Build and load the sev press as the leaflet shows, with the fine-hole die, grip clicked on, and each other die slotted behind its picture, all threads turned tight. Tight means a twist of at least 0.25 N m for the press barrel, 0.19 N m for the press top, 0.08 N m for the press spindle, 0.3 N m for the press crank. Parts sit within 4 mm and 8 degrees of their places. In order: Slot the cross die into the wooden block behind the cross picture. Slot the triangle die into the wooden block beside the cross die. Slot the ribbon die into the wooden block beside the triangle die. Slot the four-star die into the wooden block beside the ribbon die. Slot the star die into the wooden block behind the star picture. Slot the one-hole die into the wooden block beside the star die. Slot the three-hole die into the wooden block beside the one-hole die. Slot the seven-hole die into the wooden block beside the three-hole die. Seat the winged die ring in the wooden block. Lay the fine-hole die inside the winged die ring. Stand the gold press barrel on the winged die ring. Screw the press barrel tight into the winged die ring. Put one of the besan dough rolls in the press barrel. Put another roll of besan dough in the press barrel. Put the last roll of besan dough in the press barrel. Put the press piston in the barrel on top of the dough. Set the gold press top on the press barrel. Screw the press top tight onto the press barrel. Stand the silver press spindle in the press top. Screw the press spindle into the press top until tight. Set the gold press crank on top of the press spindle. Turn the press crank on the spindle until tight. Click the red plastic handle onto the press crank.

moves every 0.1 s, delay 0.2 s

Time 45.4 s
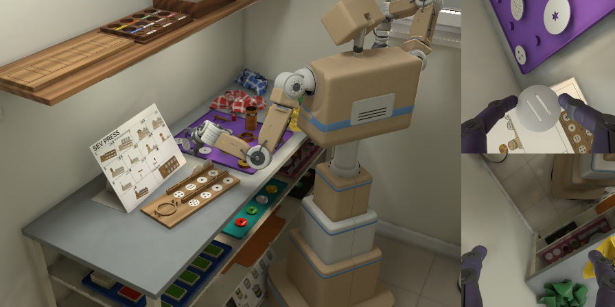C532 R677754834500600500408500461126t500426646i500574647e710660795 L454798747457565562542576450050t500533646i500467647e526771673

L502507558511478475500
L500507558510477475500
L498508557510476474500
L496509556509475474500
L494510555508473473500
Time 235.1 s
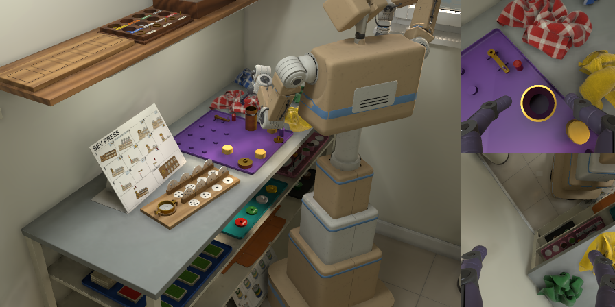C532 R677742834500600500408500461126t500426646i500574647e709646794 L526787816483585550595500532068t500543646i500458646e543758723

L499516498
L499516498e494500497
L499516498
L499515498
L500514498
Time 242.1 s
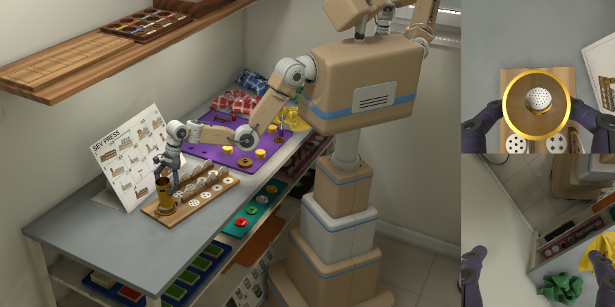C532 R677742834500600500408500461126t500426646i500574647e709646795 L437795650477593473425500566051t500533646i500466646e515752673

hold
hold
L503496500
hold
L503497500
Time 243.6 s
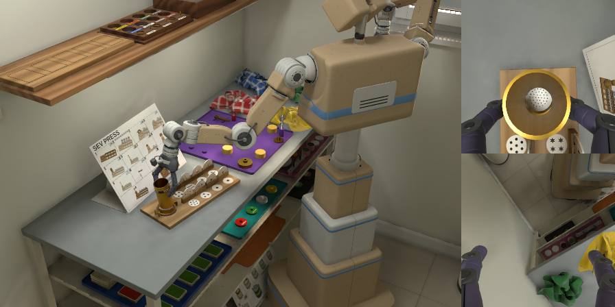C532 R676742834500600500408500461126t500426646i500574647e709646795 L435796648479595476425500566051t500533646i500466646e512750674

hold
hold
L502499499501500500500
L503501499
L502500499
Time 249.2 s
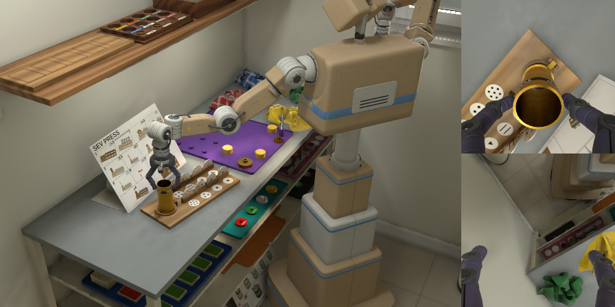C532 R676742834500600500408500461126t500426646i500574647e709646795 L437791650500600500400500493054t500536646i500466647e497734674

Lt500483496i500524494
Lt500476493i500533489
hold
Lt500476493i500533488
L501497500
L501496500500509500500
L501496500500524500500
L501497500500538500500
L502497500500549501500
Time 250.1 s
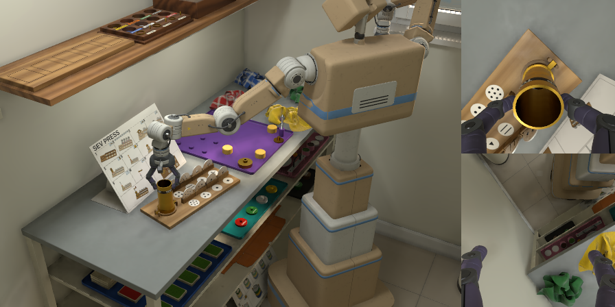C532 R676742834500600500408500461126t500426646i500574647e709646795 L437791650500600500400500503051t500534646i500467646e497734673

L502497500500555501500
L502497499500556500500
L502497499500555500500
L502497499501555501500
L502497499501556501500
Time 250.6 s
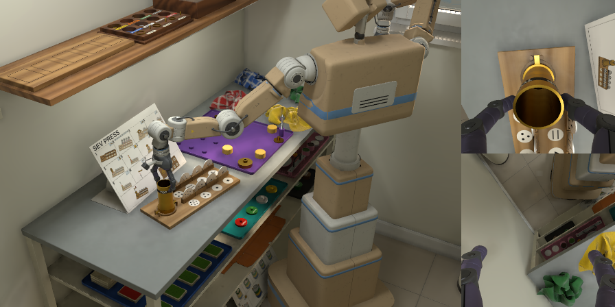C532 R676742834500600500408500461126t500426646i500574647e709646795 L437791650501600500451501587051t500534646i500467646e500738672

L502497499500555500500
L502497500500556500500
L502497500500555500500
L502497499501554500500
L501497499501555500500
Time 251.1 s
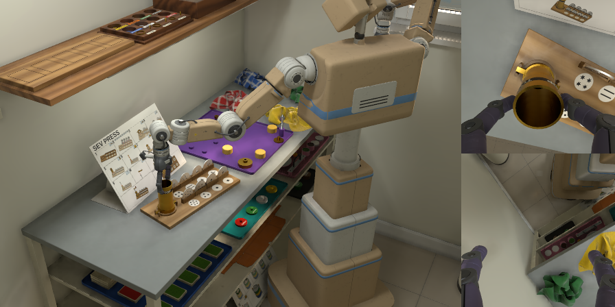C532 R676742834500600500408500461126t500426646i500574647e709646795 L437791650500600499550500586051t500534646i500467646e501739671

L501497499501556500500e495491493
L502497499500556500500
L502497499500555500500e495488490
L501497499501555500500
L501497499501555500500
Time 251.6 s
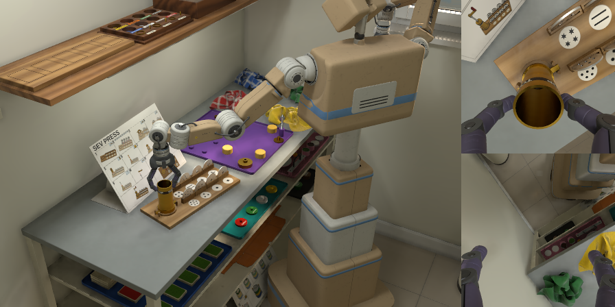C532 R676742834500600500408500461126t500426646i500574647e709646795 L437791650500600499600500500051t500534646i500467646e499735668

L501497500501555500500
L502497500500556500500
L502497499500555500500
L501497499500554500500
L501497499500554500500
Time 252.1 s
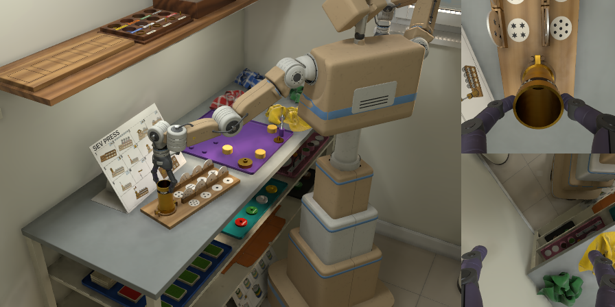C532 R676742834500600500408500461126t500426646i500574647e709646795 L437792650500600500559500420051t500534646i500467646e497727662

L501496499500554500500
L501497500500555500500
L501497500500556500500
L502497500500555500500
L501497499500555500500
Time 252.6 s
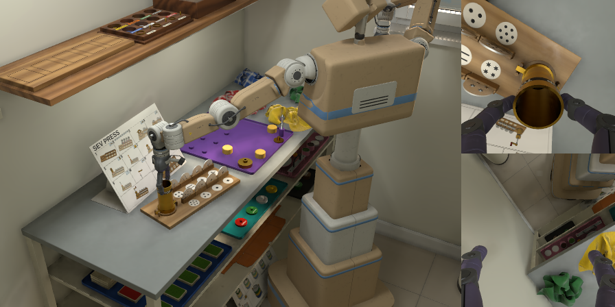C532 R676742834500600500408500461126t500426646i500574647e709646795 L437792650500600500453500412051t500534646i500467646e494718659

L501496499500555500500
L501497500500556501500e498496502
L501497500500556501500
L502497500500550500500
L502497500500543500500
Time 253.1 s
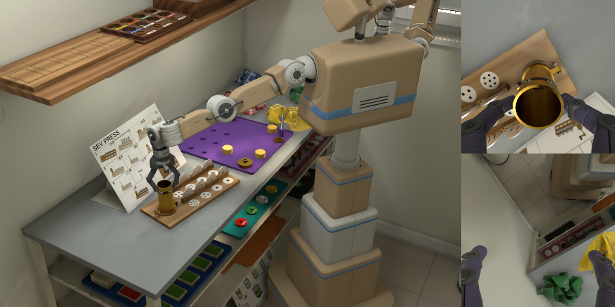C532 R676742834500600500408500461126t500426646i500574647e709646795 L437792650500600500400500494051t500534646i500467646e493714659

L501496500500528501500
L501497499500513501500
hold
hold
L501496500500500500500
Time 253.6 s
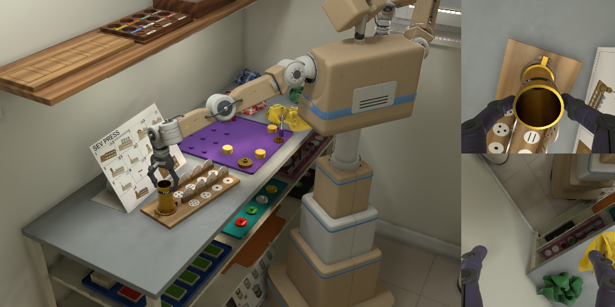C532 R676742834500600500408500461126t500426646i500574647e709646795 L437792650500600500407500537051t500534646i500467646e492712659

hold
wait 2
Lt500488498i500518496
L502497500t500499500i500501500
Lt500502500i500498500
Lt500504500i500497500
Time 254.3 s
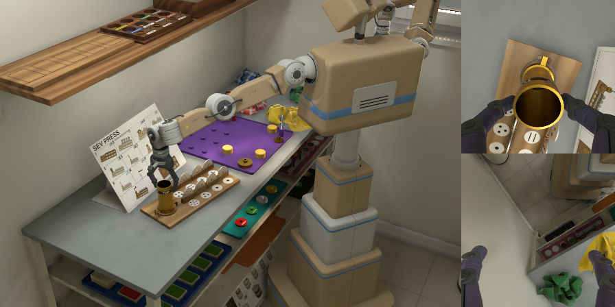C532 R676742834500600500408500461126t500426646i500574647e709646795 L437792650501600500407501537052t500535646i500466647e492712660

Lt500507500i500494500
Li500494500
Li500496500
Lt500501500i500499500
L502498499500491500500
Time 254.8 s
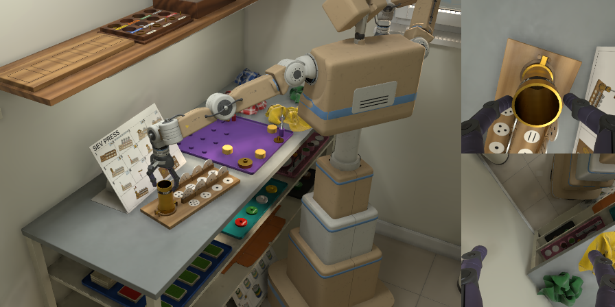C532 R676742834500600500408500461126t500426646i500574647e709646795 L437791650500600500407500537066t500542646i500459647e492712660

L502498499500475500500e502505499
L502498499500460500500
L502498500500450500500
L502499500500445500500
L501499500500444501500e503508499
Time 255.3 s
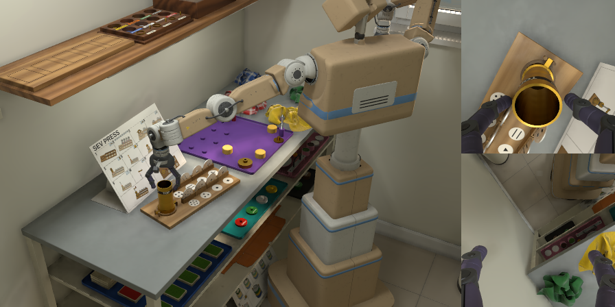C532 R676742834500600500408500461126t500426646i500574647e709646795 L437791650500600500400500494067t500542646i500458647e493714659

L502498500500443500500
L502498500500443500500e503510501
L502498499500442500500
L502498499500442500500
L502499500500443500500e504514504
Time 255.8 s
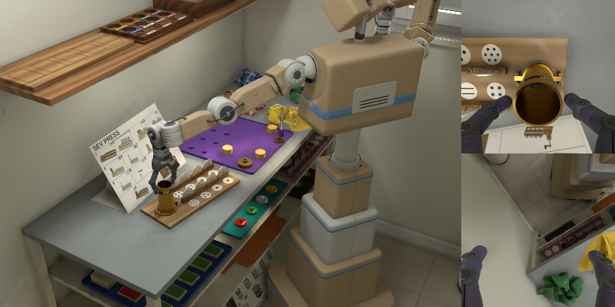C532 R676742834500600500408500461126t500426646i500574647e709646795 L437791650500600500465500406067t500542646i500458647e494718659

L501498500500443500500
L502498500500442500500
L502499499500443500500
L501499499500443500500
L501498499500442500500
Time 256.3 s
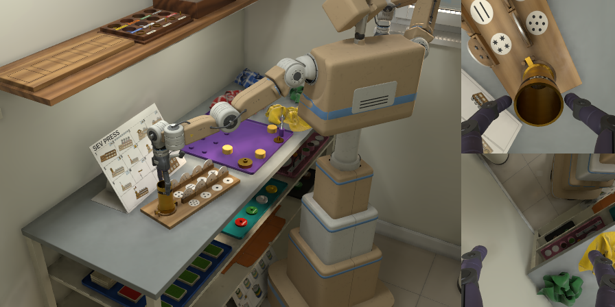C532 R676742834500600500408500461126t500426646i500574647e709646795 L437791650500600500557500418067t500542646i500458647e497726662

L502498500500442500500
L502499500499444500500
L502499500499443500500
L501498499499442501500
L501498499499442501500
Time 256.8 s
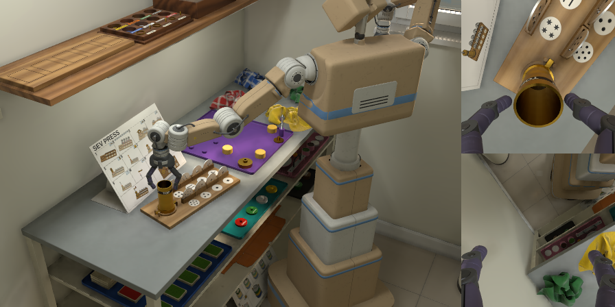C532 R676742834500600500408500461126t500426646i500574647e709646795 L437792650501600500598499521067t500542646i500458647e499734668

L501499500500443500500
L501499500500443500500
L501498499499443500500
L502498499499444500500
L502499499500444500500
